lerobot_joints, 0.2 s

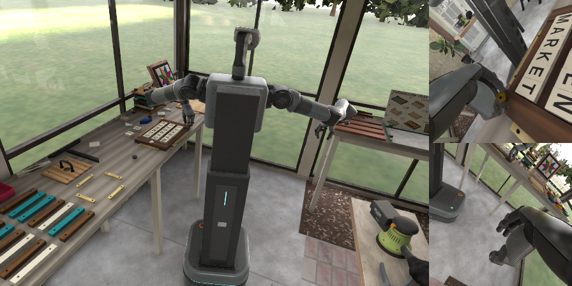R joints -2 73 5 65 108 -92 -100, 371 -618 937, -1 -2 -100, 28 96 -2, 44, tips 17 17 124, 26 77 125, 6 77 124, -13 40 67. L joints 29 59 -38 94 100 -97 -107, 453 291 895, 0 0 -100, 74 67 0, 20, tips 17 -29 123, 25 -66 124, 6 -65 124, -14 -43 57. Torso joints 746. Base. Camera -1212 64 1744, 86 1 -51, 6 -100 8
{"right_j1.pos": -2.2, "right_j2.pos": 72.8, "right_j3.pos": 5.1, "right_j4.pos": 65.0, "right_j5.pos": 108.5, "right_j6.pos": -92.0, "right_j7.pos": -100.4, "right_grip.pos": 46, "right_thumb_x.pos": 16.6, "right_thumb_y.pos": 16.5, "right_thumb_z.pos": 123.6, "right_index_x.pos": 26.3, "right_index_y.pos": 76.8, "right_index_z.pos": 124.9, "right_middle_x.pos": 5.6, "right_middle_y.pos": 76.9, "right_middle_z.pos": 124.1, "right_ring_x.pos": -13.1, "right_ring_y.pos": 40.3, "right_ring_z.pos": 66.6, "left_j1.pos": 29.3, "left_j2.pos": 59.2, "left_j3.pos": -38.2, "left_j4.pos": 93.9, "left_j5.pos": 99.5, "left_j6.pos": -96.5, "left_j7.pos": -107.2, "left_grip.pos": 20, "left_thumb_x.pos": 16.9, "left_thumb_y.pos": -29.5, "left_thumb_z.pos": 123.0, "left_index_x.pos": 25.2, "left_index_y.pos": -65.6, "left_index_z.pos": 124.3, "left_middle_x.pos": 5.6, "left_middle_y.pos": -65.3, "left_middle_z.pos": 123.9, "left_ring_x.pos": -13.5, "left_ring_y.pos": -42.6, "left_ring_z.pos": 56.9, "t1.pos": 746.3, "forward.pos": 0.0, "left.pos": 0.0, "turn_left.pos": 0.0}

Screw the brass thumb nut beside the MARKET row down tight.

{"right_j1.pos": -2.3, "right_j2.pos": 72.8, "right_j3.pos": 5.2, "right_j4.pos": 65.1, "right_j5.pos": 108.5, "right_j6.pos": -92.0, "right_j7.pos": -100.4, "right_grip.pos": 45, "right_thumb_x.pos": 16.8, "right_thumb_y.pos": 16.0, "right_thumb_z.pos": 123.6, "right_index_x.pos": 26.4, "right_index_y.pos": 76.8, "right_index_z.pos": 124.9, "right_middle_x.pos": 5.6, "right_middle_y.pos": 76.5, "right_middle_z.pos": 124.0, "right_ring_x.pos": -13.3, "right_ring_y.pos": 40.3, "right_ring_z.pos": 65.9, "left_j1.pos": 31.8, "left_j2.pos": 57.5, "left_j3.pos": -40.5, "left_j4.pos": 92.5, "left_j5.pos": 97.9, "left_j6.pos": -100.6, "left_j7.pos": -112.2, "left_grip.pos": 6, "left_thumb_x.pos": 17.0, "left_thumb_y.pos": -30.9, "left_thumb_z.pos": 122.5, "left_index_x.pos": 25.2, "left_index_y.pos": -65.1, "left_index_z.pos": 123.7, "left_middle_x.pos": 5.6, "left_middle_y.pos": -64.8, "left_middle_z.pos": 123.4, "left_ring_x.pos": -13.4, "left_ring_y.pos": -42.2, "left_ring_z.pos": 57.1, "t1.pos": 746.3, "forward.pos": 0.0, "left.pos": 0.0, "turn_left.pos": 0.0}
